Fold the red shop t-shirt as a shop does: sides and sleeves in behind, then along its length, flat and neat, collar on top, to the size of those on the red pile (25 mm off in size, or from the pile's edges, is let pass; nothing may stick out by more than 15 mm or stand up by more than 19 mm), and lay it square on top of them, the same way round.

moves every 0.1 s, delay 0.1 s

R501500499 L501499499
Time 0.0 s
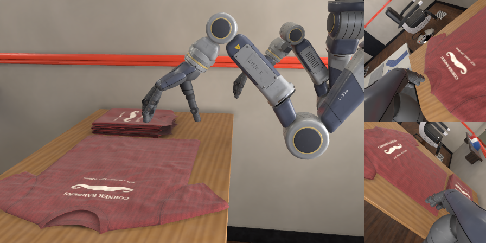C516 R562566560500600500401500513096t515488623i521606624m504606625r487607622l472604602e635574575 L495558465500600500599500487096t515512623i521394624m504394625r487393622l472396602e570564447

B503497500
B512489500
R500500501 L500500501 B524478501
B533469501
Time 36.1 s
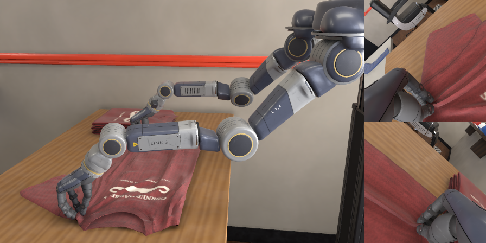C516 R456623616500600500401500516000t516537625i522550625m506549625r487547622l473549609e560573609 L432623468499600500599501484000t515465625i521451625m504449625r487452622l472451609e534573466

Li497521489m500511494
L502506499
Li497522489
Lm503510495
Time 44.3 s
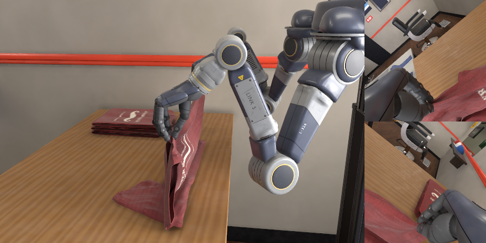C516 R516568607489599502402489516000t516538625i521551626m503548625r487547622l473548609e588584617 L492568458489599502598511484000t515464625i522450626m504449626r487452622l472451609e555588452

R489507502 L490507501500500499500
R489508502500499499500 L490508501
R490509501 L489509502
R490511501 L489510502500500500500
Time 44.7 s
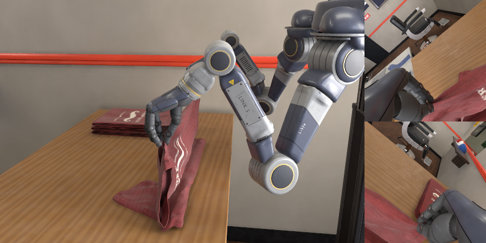C516 R511571608490600502402490515000t516538625i521551626m503548625r487547622l473548609e587584616 L487571459490600502598510484000t515464625i522450626m504449626r487452622l472451609e555589453

R489512502499501500500e502502498 L489512501499500499500
R489512502 L489513501
R489513502500500499500 L489513502500500499500
R489514501 L489514502
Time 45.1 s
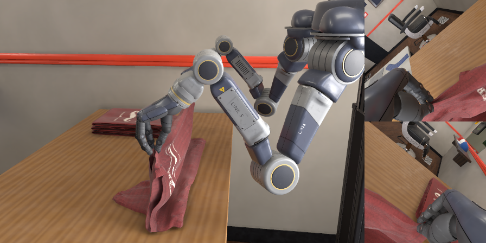C516 R506577609492600501402491516000t516538625i521551626m503548625r487547622l473548609e588585615 L482577460492600501598508484000t515464625i522450626m504449626r487452622l472451609e556590454

R488514502 L488515502
R488514502500500500500 L488515502500500500500
R488515502500500499500 L488515502500500499500
R487515502 L488515501
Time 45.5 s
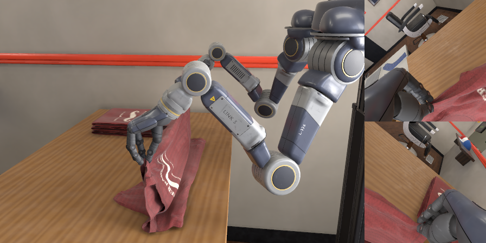C516 R500584610493600501401493515000t516538625i521551626m503548625r487547622l473548609e587586613 L476584461494600501598507484000t515464625i522450626m504449626r487452622l472451609e557590455

R487514502500500499500 L488515501
R487514502 L487515502499500499500
R487515502 L487515502
R487515502500500499500 L487514502500500499500
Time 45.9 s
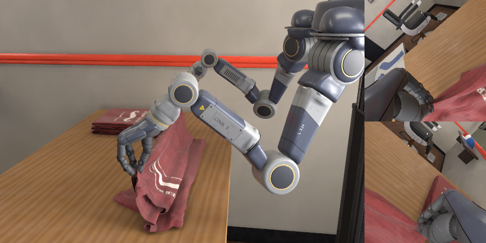C516 R494591611494600501401494516000t516538625i521551626m503548625r487547622l473548609e586586612 L470591461495600500599505484000t515464625i522450626m504449626r487452622l472451609e557590456

R487514502 L487514502
R486514503 L486514502500500499500
R486513502500500499500 L486514502
R486512502 L485512502
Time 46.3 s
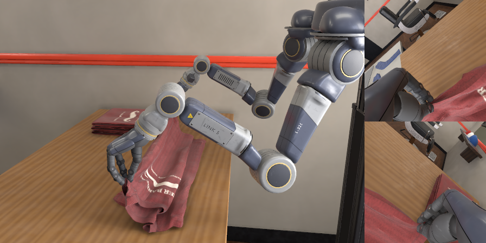C516 R487598612496600501401496515000t516538625i521551626m503548625r487547622l473548609e583586612 L464598462497600501599503484000t515464625i522450626m504449626r487452622l472451609e555589456

R485511503500501499500e490493504 L485511502500500499500
R484511503 L485511502
R484510503500500499500 L484510503499500499500
R484510502 L484509503499500499500
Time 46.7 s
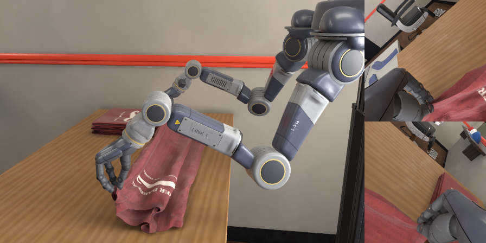C516 R480603613498600501401498516000t516538625i521551626m503548625r487547622l473548609e578583613 L456603464499600500599501484000t515464625i522450626m504449626r487452622l472451609e551587456

R484509502500500499500 L484509502
R485509502 L485510502500500499500
R486509502 L486510502
R487510502 L487510502
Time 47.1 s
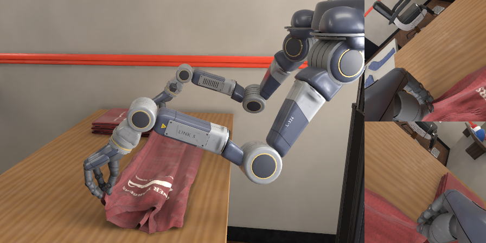C516 R472608614500600501401500516000t516538625i521551626m503548625r487547622l473548609e573580613 L448609465501600500599499484000t515464625i522450626m504449626r487452622l472451609e547584457

R487509502 L487509502
R488509503 L488509502
R489509502 L489509502
R489509502 L490509502
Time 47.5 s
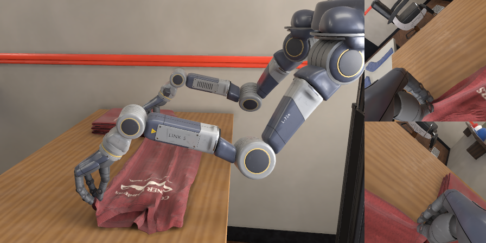C516 R467612615500600501401500516000t516538625i521551626m503548625r487547622l473548609e569578612 L443612466501600500599499484000t515464625i522450626m504449626r487452622l472451609e543581458

R490508501 L490509501
R491508501 L491509501
R492508501 L493508501
R493508502 L493507501
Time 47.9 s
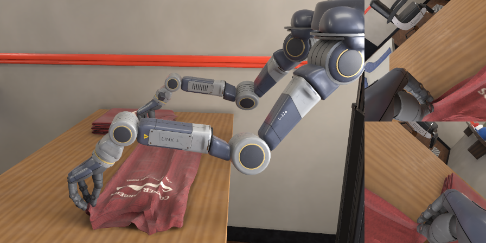C516 R462616616500600501401500516000t516538625i521551626m503548625r487547622l473548609e566577611 L439617466501600500599499484000t515464625i522450626m504449626r487452622l472451609e540579458

R494507501 L494507501
R495507501 L495507501
R496506501 L495506501
R496505500 L496505500
